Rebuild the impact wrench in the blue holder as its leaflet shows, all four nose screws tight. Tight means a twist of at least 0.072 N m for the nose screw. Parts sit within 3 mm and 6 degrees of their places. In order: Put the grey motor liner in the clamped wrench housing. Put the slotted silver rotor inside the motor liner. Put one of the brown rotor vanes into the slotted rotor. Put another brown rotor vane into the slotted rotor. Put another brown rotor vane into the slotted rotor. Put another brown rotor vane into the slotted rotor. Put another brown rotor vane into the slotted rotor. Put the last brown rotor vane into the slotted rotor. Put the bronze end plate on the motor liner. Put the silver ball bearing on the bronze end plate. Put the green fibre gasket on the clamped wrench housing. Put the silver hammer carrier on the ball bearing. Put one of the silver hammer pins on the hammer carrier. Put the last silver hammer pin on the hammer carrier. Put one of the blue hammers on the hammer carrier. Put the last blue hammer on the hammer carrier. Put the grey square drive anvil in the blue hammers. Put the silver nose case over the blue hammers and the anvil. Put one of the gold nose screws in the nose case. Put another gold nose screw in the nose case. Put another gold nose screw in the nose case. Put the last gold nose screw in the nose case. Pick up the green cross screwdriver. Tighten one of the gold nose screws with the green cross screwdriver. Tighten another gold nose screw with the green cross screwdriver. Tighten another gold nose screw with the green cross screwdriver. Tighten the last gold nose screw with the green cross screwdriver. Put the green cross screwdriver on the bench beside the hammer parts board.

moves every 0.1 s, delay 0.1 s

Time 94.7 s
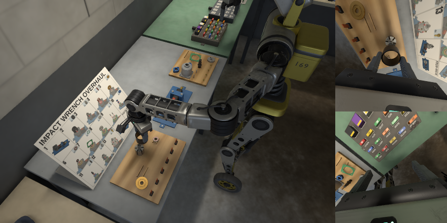C552 R593685579500600500581500559110e665634572 L475699378499600500442500581050e540634347

L526499547
L526499547e493497505
L526499546e490496508
L526498546
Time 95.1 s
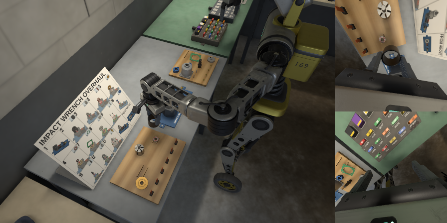C552 R593685579500600500581500559110e665633572 L487698398499600500442500581050e538633349

L526498546
L524499543
L522500538
L515505526
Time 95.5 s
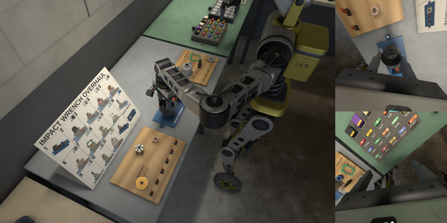C552 R593685579500600500581500559110e665634572 L497698416500600500442500581050e533633354

L507510513
L503508505
hold
L500500500
